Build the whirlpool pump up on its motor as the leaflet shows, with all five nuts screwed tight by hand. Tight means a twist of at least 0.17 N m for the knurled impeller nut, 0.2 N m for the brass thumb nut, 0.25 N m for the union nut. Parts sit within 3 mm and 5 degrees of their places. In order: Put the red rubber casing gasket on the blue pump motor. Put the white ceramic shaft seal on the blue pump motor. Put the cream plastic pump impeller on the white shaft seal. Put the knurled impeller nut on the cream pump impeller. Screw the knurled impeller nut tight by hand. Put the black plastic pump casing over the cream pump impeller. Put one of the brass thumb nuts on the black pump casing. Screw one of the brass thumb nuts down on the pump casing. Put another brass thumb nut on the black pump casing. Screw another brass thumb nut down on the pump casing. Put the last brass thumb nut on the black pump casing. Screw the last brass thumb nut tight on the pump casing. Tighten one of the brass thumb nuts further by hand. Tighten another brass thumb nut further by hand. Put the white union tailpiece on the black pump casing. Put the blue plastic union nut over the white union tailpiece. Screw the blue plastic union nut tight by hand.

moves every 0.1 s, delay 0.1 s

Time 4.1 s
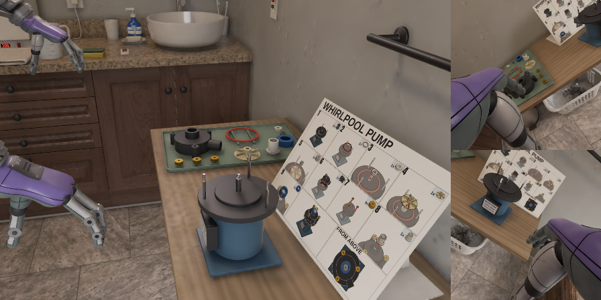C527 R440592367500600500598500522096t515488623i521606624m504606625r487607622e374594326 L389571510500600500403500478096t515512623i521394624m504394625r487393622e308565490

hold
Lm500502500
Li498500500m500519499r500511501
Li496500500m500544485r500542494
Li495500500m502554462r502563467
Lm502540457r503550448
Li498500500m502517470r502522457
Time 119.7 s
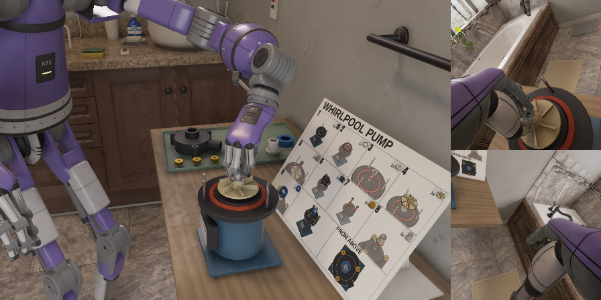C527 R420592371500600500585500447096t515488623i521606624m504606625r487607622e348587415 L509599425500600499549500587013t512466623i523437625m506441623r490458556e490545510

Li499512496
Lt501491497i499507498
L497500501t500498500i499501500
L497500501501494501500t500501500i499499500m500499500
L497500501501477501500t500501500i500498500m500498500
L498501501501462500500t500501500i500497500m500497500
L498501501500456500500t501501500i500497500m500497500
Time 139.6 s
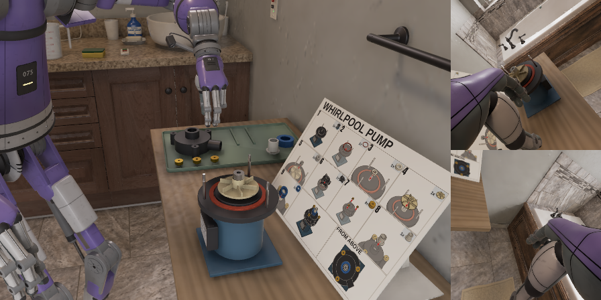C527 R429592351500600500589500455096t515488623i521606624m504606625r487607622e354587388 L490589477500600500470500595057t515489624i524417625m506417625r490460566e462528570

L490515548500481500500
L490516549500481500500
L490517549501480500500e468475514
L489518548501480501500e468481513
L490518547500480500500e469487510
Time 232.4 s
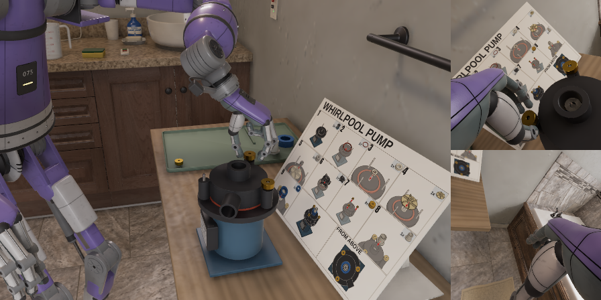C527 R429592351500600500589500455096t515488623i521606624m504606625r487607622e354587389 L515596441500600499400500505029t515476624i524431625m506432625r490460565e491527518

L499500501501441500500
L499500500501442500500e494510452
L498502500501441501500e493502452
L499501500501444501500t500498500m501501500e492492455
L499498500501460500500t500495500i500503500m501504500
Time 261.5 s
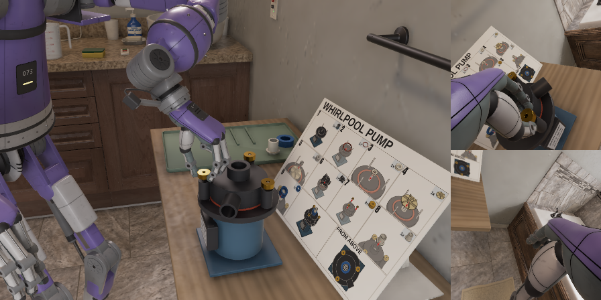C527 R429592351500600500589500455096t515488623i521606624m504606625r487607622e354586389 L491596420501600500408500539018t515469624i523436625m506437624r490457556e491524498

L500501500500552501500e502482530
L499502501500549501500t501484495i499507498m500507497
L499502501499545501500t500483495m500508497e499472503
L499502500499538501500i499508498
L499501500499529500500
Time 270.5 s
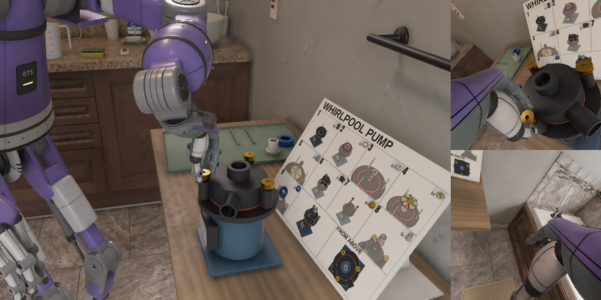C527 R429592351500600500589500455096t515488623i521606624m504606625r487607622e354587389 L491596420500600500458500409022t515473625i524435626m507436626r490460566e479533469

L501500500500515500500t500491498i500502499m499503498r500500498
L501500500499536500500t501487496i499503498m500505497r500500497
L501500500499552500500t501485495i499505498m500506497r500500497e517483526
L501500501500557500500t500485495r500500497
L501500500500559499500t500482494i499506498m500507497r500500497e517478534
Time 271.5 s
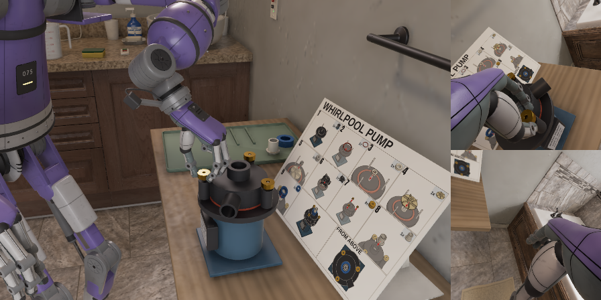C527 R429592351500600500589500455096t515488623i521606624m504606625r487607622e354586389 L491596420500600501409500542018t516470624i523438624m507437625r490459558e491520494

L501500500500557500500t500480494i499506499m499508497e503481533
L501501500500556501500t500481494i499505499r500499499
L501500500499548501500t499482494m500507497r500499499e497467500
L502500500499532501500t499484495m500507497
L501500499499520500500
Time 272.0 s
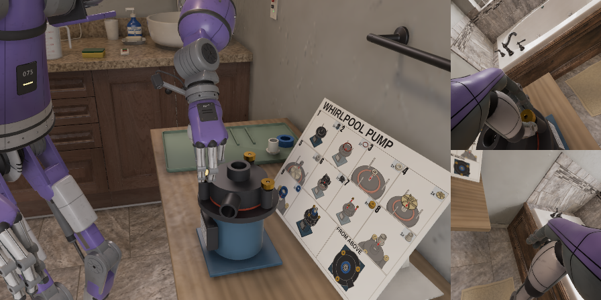C527 R429592351500600500589500455096t515488623i521606624m504606625r487607622e354587389 L490596420500600501477499597018t516470624i523437625m506437625r490457556e492509507

L501500499500515500500t499485495i500505498e494479482
L501500499499513500500
L502500498499513500500
L502500498500513500500t499483495
L502500499500514500500t499481494i499505499
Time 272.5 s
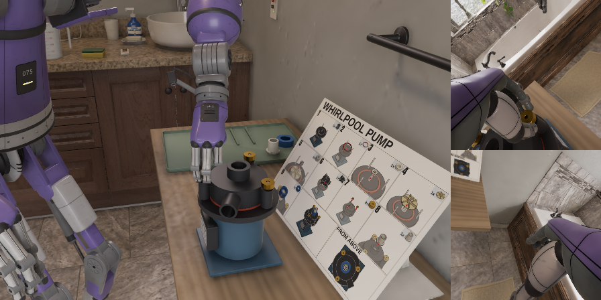C527 R429592351500600500589500455096t515488623i521606624m504606625r487607622e354586389 L491597420500600500503500600018t515471624i524438624m506438624r490457556e490501501

L502500499500514500500t499480494e505534519
L502499499499510500500i499506498m500508497
Lt499481494m500507497
hold
Lt499483494
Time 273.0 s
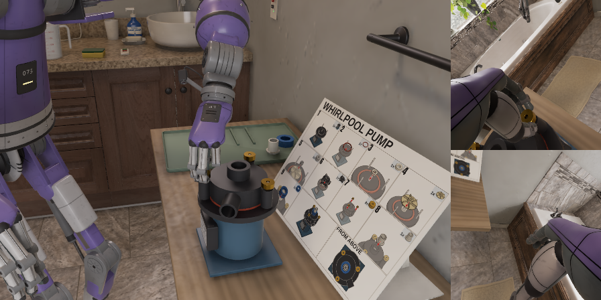C527 R429592351500600500589500455096t515488623i521606624m504606625r487607622e354586389 L491596420500600500519500598018t515470624i524438624m506437625r490457556e492513508

Lt499484496i499505499m500507498
Lt499493498i500502499m500503499
Lt500501500i500499500m500499500
L502500498500495500500
L501500498500489500500t500501500i500498500m500498500
L501500499500486500500t499501500i500498500m500498500
L500500500500485500500t499501500i500498500m500497500
L500500500500485500500e494474482
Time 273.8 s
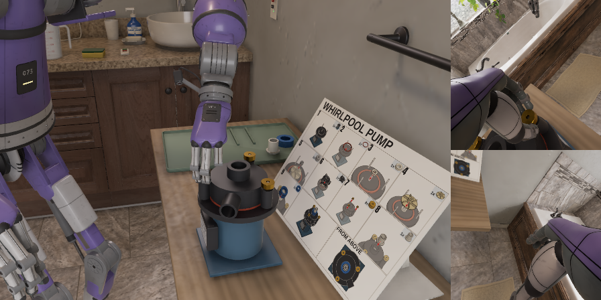C527 R429592351500600500589500455096t515488623i521606624m504606625r487607622e354586389 L491596420500600500507500600024t516474624i524435624m507435625r490457556e491508506

L498500500501485500500t499501499
L499501500500485501500
L501500501500481500500
L501500501501468500500i500499500m500499500r500501503
L501499500500454499500t500500501i500498501r500502506e503534504
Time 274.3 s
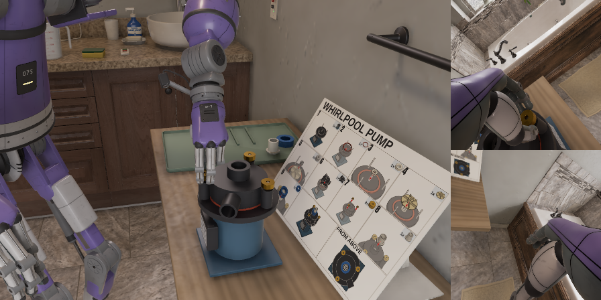C527 R429592351500600500589500455096t515488623i521606624m504606625r487607622e354586389 L491597420499600500480500598027t515475624i524434624m507433625r490457556e491507506

L501499499499446499500r500503507
L501499499499442499500i500498501r500501506e498520470
L500501500500441500500i500499500r500500504
L500500500501440500500r500500503e492515453
L499500500501441500500e488512451
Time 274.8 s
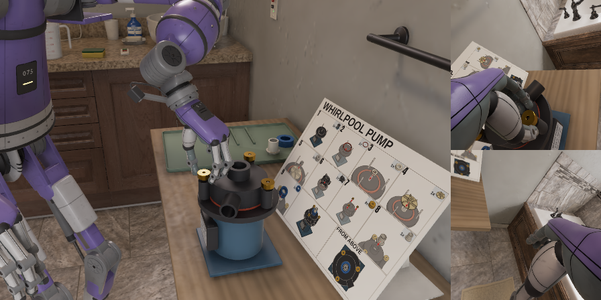C527 R429592351500600500589500455096t515488623i521606624m504606625r487607622e354586389 L491596420499600499410500543029t515475625i524432625m507432625r490460564e491520498

L499500500501441500500e485511451
L499500500502442500500
L499501501502441500500m500499501e482519461
L498501501501441500500e481514464
L498501500501444500500e482504468
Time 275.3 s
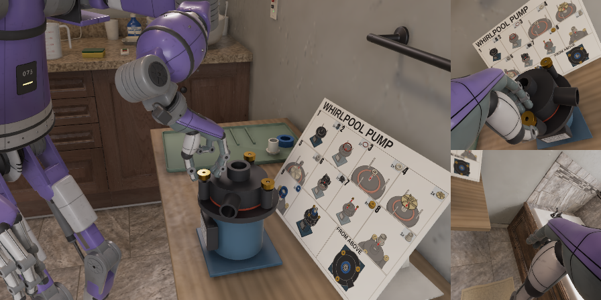C527 R429592351500600500589500455096t515488623i521606624m504606625r487607622e354586389 L492596420500600499417499444029t515476625i524431625m507432625r490460566e484528477

L498500500501462500500
L499500500e494509493
Lt500497500i500501500m500503500e498514502
Lt500494500i500505500m500506500
Lt500494500m500506500
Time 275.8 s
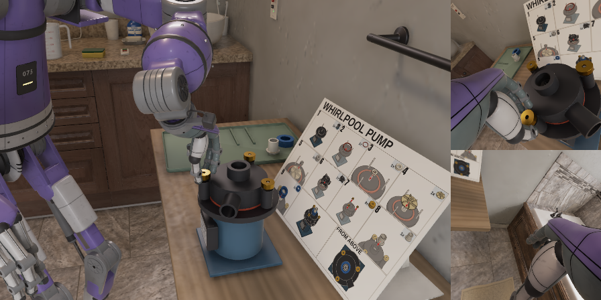C527 R429592351500600500589500455096t515488623i521606624m504606625r487607622e354586389 L491596420500600500458500409028t515475625i524432625m507432626r490460566e479532469

Lt500499500i500505500
L500500500500502500500t501495499i499500500m500502499
L501500500500519500500t501490497i499502499m500504498r500500498
L501500500500540500500t501487496i499503498m499505497r500500497
L501500500500554500500i500504499r500500497
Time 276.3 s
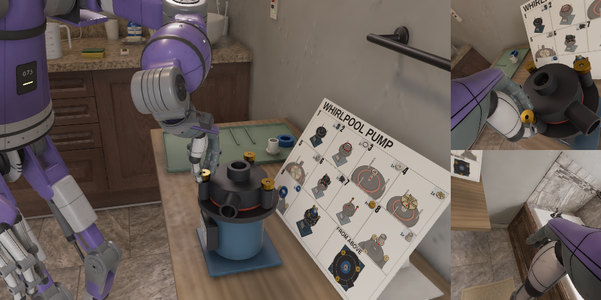C527 R429592351500600500589500455096t515488623i521606624m504606625r487607622e354586389 L491596420500600500449500414020t515471625i523436625m507437625r490460566e480532470

L502500500500558500500t500486496i500505499m500506498r500500497e519480533
L502500500500559500500t500483494i499506498m500508497r500500497
L502500500500559500500r500500497e517478541
L502500500499559500500t500483495m500507497r500500497
L502499500499559501500r500499497e511482546
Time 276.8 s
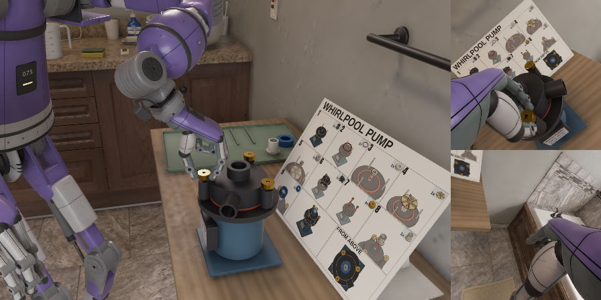C527 R429592351500600500589500455096t515488623i521606624m504606625r487607622e354587389 L491597420500600501400500495018t515470624i523438624m506438625r490460560e488523486

L502499500500560500500t500482494
L501500500500559500500e505482541
L501500500499557500500r500499498
L501500500499556501500e499471514
L501500499499545501500
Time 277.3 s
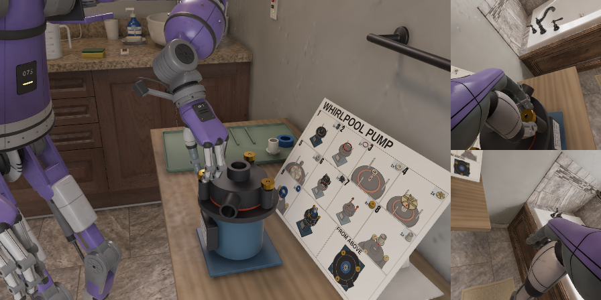C527 R429592351500600500589500455096t515488623i521606624m504606625r487607622e354586389 L491597420500600501444499583017t516470624i523437624m506437625r490459557e492515506

L501499498499529501500
L501499498499518500500
L500500499500514501500e494479482
L501500498500513500500t499482495i499507499m500508497r500499500e495485485
L501500497499512499500i499507498
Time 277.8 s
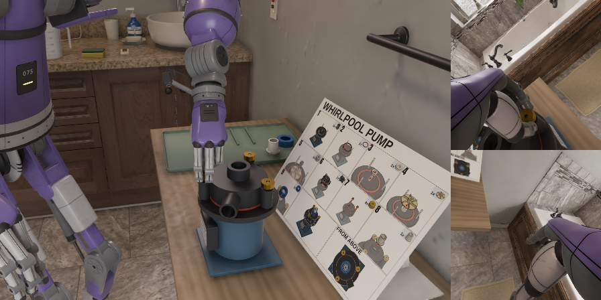C527 R429592351500600500589500455096t515488623i521606624m504606625r487607622e354586389 L491597420500600501493499600017t515469624i523437624m506437625r490458556e490501502

L501499498499512499500t499482494
L502500499500513500500i500504499
L502500499500513501500t500483495i500503499m500506498e506537519
L501499499499510501500t499492498i500502499m500503499
Lt500501500i499501500m500501500
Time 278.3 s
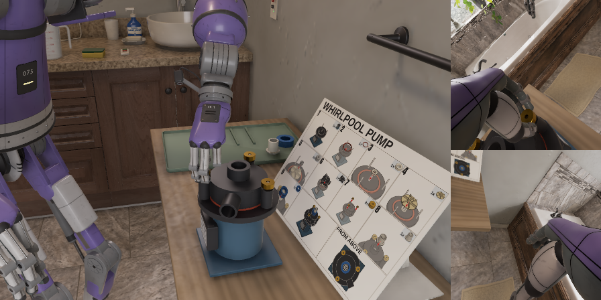C527 R429592351500600500589500455096t515488623i521606624m504606625r487607622e354586389 L491597420500600501515499599017t515470624i524438624m506438625r490457556e492511507

L501500498500497500500t500502500i499500500m500499500
L501500498500490499500t500502500i499499500m500499500
L501500499500485499500t499501500i500498500m500497500e495467482
L501500500500484500500t499502500i500497500m500497500e493464480
L500500501500484501500e494475484
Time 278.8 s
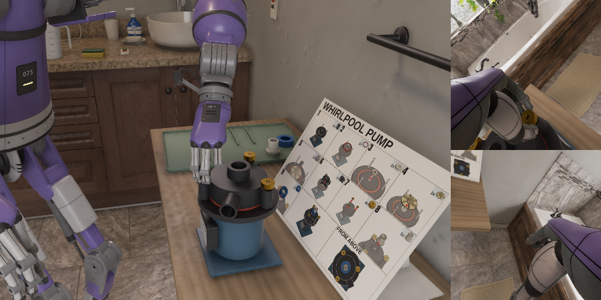C527 R429592351500600500589500455096t515488623i521606624m504606625r487607622e354587389 L491597420500600500507500600023t515474624i523436625m506436625r490457556e491508505

L499501501500484501500i500500499
L499500500500484500500i500499500m500498500r500501503
L501500500501478500500i500498501m500498500r500502506
L501500500501465500500t501500500m500498500r500503507
L501499500500453500500i501498501r500501506e503532502
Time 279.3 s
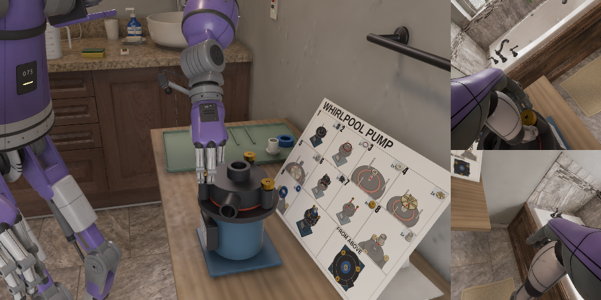C527 R429592351500600500589500455096t515488623i521606624m504606625r487607622e354586389 L491597420500600501477499597028t514476624i523433625m506433625r490458559e491508506

L501499500499444499500r500500504
L501499499499442499500e497519468
L500500499500440499500
L500500500501441499500r500500501e491515452
L498502501501441500500t500499500e488512450
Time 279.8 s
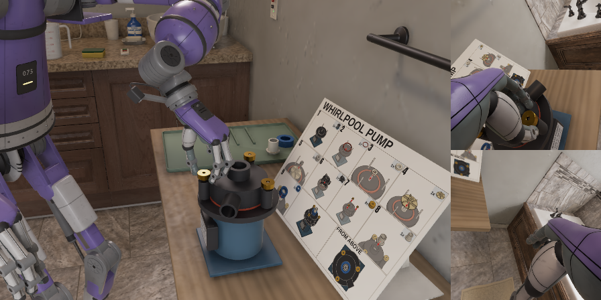C527 R429592351500600500589500455096t515488623i521606624m504606625r487607622e354586389 L492596420500600499408500540030t515476624i524432626m506432625r490459565e491520498

L499501500501441500500
L499500501501441500500e482515458
L498501501501441501500
L499500501501441501500e481510465
L498502501501447501500e484500469
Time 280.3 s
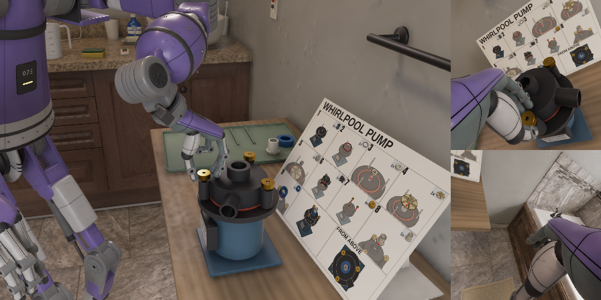C527 R429592351500600500589500455096t515488623i521606624m504606625r487607622e354586389 L491596420500600499420499441029t515475624i524432626m506432625r490459566e484528476

L499499499501466500500
Le495507494
L500500500500499500500t500497500i500504500m500502501e499513502
Lt500495500i500506500m500504501e500510503
Lt500495500m500505500
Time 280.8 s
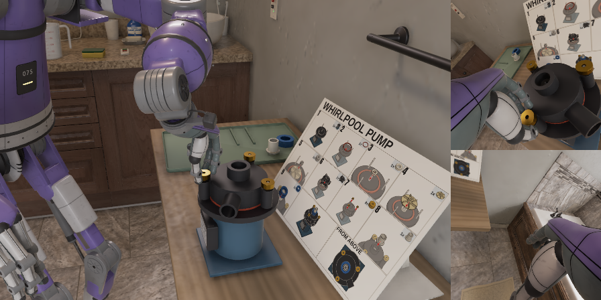C527 R429592351500600500589500455096t515488623i521606624m504606625r487607622e354586389 L491596420500600500458500409028t515475624i524432626m506432625r490459566e479531469

Lt500497499i499502499m500501499
L500500500500505500500t501490497i499503498m500503498r500500498
L500500500500523500500r500500497
L501500500500543500500t501487496i499506498m500505498r500500497
L501500501500556500500t500484495i499508498m500507497r500500497e518480528
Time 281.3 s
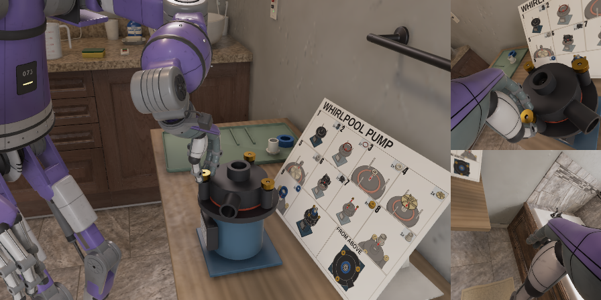C527 R429592351500600500589500455096t515488623i521606624m504606625r487607622e354586389 L491596420500600500447500415020t516471624i524437625m506436625r490459564e480531470

L501500501500559500500t501481494i499510498m500508497r500500497
L501500500500559500500t501478492i499510497m500509496r500500497e517478537
L501500500500559500500t501476491r500500497
L501500500499559500500t501478492m499508497r500499497e514481544
L502500500499559500500t501479493i498508497m499507497r500499497
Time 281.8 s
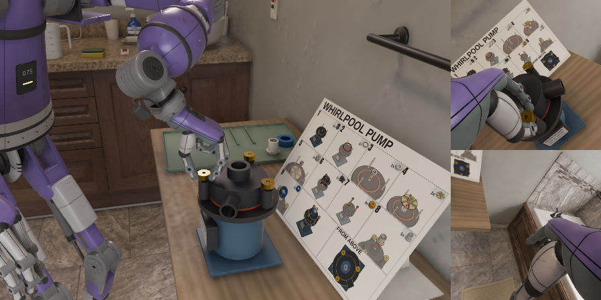C527 R429592351500600500589500455096t515488623i521606624m504606625r487607622e354586389 L491597420500600500400500499017t516470624i524439625m506437624r490459559e489522486

L502499500500560500500t501481494i498507498e508483546
L502500500500558500500t500482494i499506498m500506498r500499498
L501500500500558501500t500483495e501477527
L501501500499555501500t499484495m500505498r500499499e498467508
L502500500499539501500
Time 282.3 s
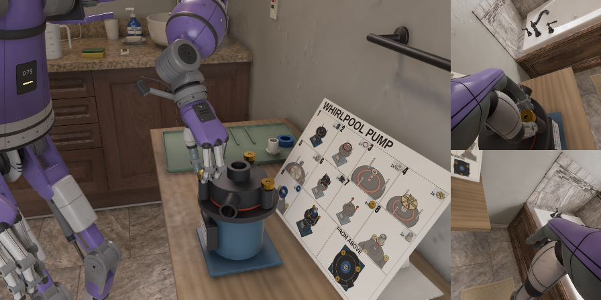C527 R429592351500600500589500455096t515488623i521606624m504606625r487607622e354586389 L490597420500600501449499586018t516470624i524438625m506437624r490458556e492513506

L502499499499521500500
L501500499499512500500
L502500499499509500500
L500501500500509501500e493480482
L501500499500509501500t500483495m500507498e492482482
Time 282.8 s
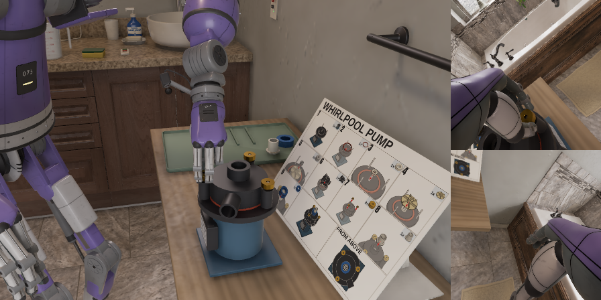C527 R429592351500600500589500455096t515488623i521606624m504606625r487607622e354586389 L490597420500600500490500599018t515470624i524438625m506437624r490457555e490501501

L501500497500509500500e499499495
L501500497500509499500t501481494i498509498m500509497
L502500499500509500500e511535527
L502500499499509500500t500481494i499507498m500506497
L502500499499510500500
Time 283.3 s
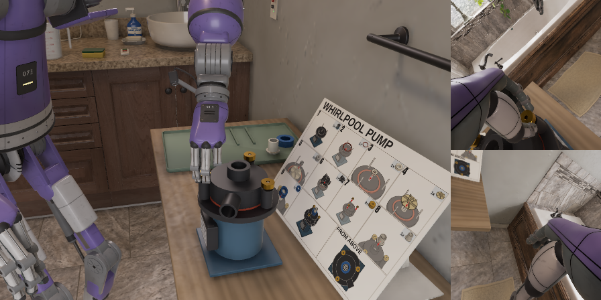C527 R429592351500600500589500455096t515488623i521606624m504606625r487607622e354587389 L490597420500600500505500600018t515471624i523439625m506438624r490457555e490504502

L502500499500510500500t499483495i499506498m500505498
L502500499500508500500t499484495i499505498
L502500499
hold
Le500504502
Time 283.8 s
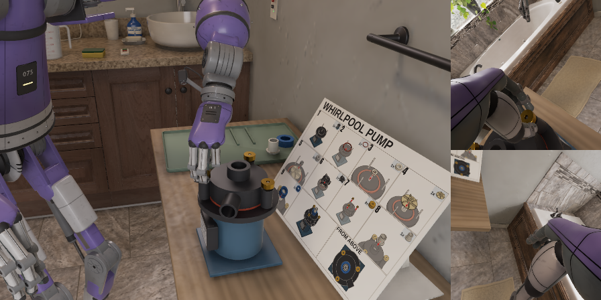C527 R429592351500600500589500455096t515488623i521606624m504606625r487607622e354587389 L491597420500600500519500598018t516471624i524438625m506437624r490457555e492513508

hold
hold
hold
Lt499491498i499504499m500503499
L502500499500498500500t500499500i500501500m500501500
L502500499500494500500t500501500i500499500m500499500
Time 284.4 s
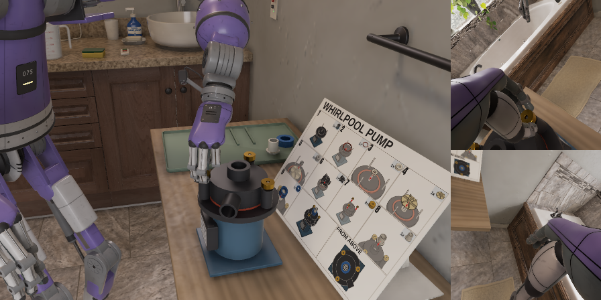C527 R429592351500600500589500455096t515488623i521606624m504606625r487607622e354586389 L491597420500600500519500598018t516471624i524438625m506437624r490457555e492514508

L501500498500489499500t500501500i500498500m500498500
L501500499500486499500t500501500i500497500m500497500e495467482
L501500500500485500500t500502500i500497500m500497500e493466478
L501500501500485500500e494476485
L499500500500486501500
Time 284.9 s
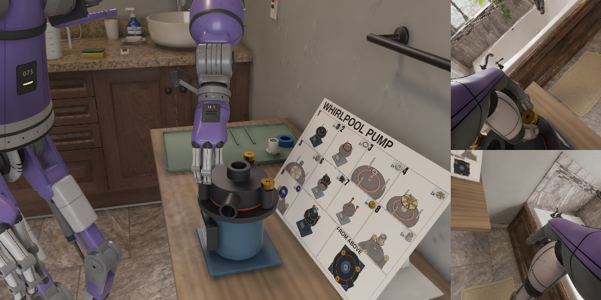C527 R429592351500600500589500455096t515488623i521606624m504606625r487607622e354586389 L491597420500600500501500600025t516474624i524435625m506434625r490457555e490503502

L499500500500486501500t499500500i500498500m500499500r500501504
L500501500500483500500r500503506
L500500500501470499500m500499501r500503507e505532515
L501500500500456500500i500499501m500499501r500501506
L502499500499446499500i500499500r500500504e501528490
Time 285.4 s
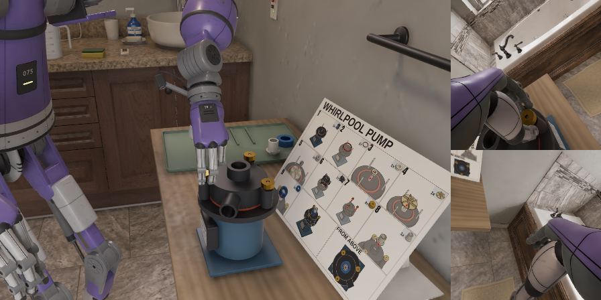C527 R429592351500600500589500455096t515488623i521606624m504606625r487607622e354586389 L491597420499600501468499595028t515475624i524432625m506432625r490460561e492510507

L501499500500442499500
L500499499500441499500r500500501e496516460
L499500500500440500500r500500501
L499501500501442500500e489513452
L499500500501441500500e485511451
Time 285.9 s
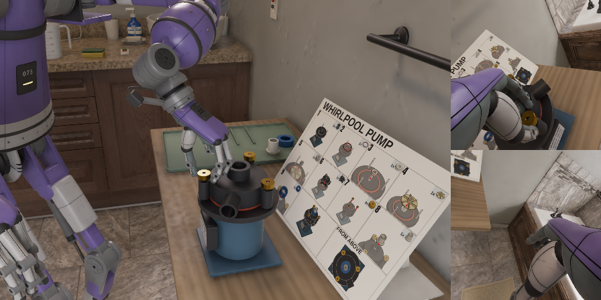C527 R429592351500600500589500455096t515488623i521606624m504606625r487607622e354587389 L491596420499600499403500526029t515476624i524431625m506432625r490460565e491522495

L499500500502442500500
L499500501501441500500m500499500e482518462
L498502501501441500500e481515465
L499501500501443500500e482504467
L499500500501461500500
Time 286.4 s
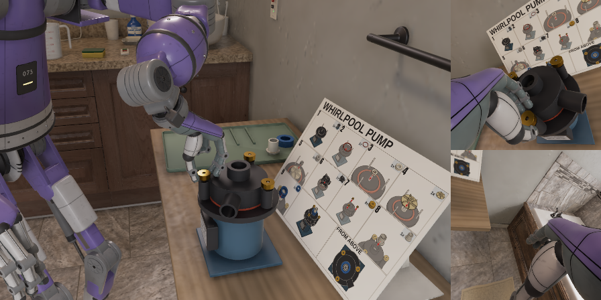C527 R429592351500600500589500455096t515488623i521606624m504606625r487607622e354586389 L491596420500600499429499429029t515475624i524431625m506431625r490460566e483529474

L500499500500482500500e494508492
Lt500498500m500501500e498514501
L500500500500500500500t500495500i500504500m500505500
L500501500t500495500
L500500499500501500500t501500500i500504500m500505500
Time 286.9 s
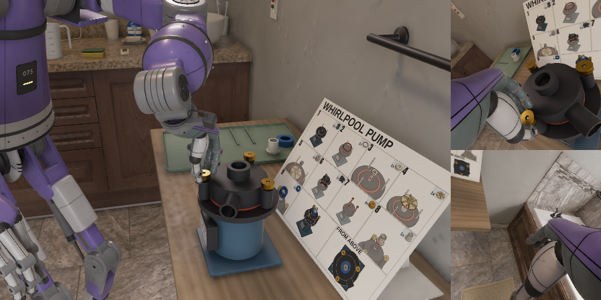C527 R429592351500600500589500455096t515488623i521606624m504606625r487607622e354586389 L491596420500600500458500409026t515474625i524432625m506433625r490460566e479533469

L500500500500502500500t500499500m500501500
L500500501500517500500t501492498i499501500m500503499r500500499
L501500500500538500500t501488497i499503499m500504498r500500497
L501500500500553500500m500504498
L501500500500557500500t500489497i500503499m500505498r500500497e518481531
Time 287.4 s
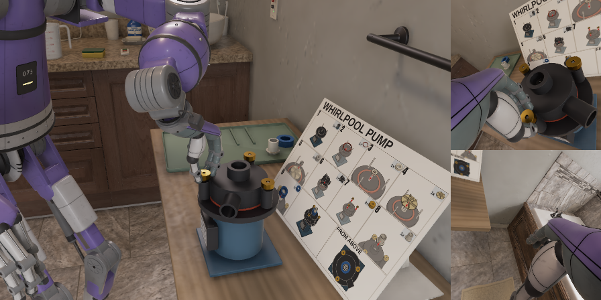C527 R429592351500600500589500455096t515488623i521606624m504606625r487607622e354586389 L491597420500600500436500423019t516471624i523436625m506437625r490460565e482531472

L502500500500558500500t500487496i500503499m500506497r500500497
L502500500500558500500t500485496i499504499e517479541
L502500500499560500500t500483495i499505499m500507497r500500497
L501500500499559500500t500480494i499506498m500508497e512481546
L501500500500559500500t500481494r500499497
